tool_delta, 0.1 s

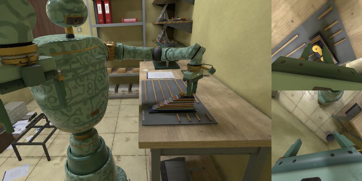R -232 180 311, 0 100 0, 56 0 83, 110. L 279 351 757, 0 100 1, -76 1 -65, 38. Base. Camera 463, -2 40 92, 100 5 0

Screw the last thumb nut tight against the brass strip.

R500500500 L499499493 B500500500
